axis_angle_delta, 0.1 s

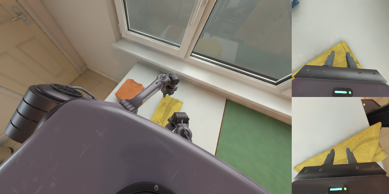R 313 -55 57, 0 -1 -100, -91 42 0, 37. L 534 76 57, 0 0 -100, 79 -62 0, 37. Base. Camera 110 32 762, 41 23 -88, 49 -87 0

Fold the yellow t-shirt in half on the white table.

right position: 3.5 -0.7 0.0; rotation: 0.01 0.01 1.00 7.4
left position: 0.2 0.6 -0.1; rotation: 0.00 0.01 1.00 7.0
base: 0.0 0.0 0.0
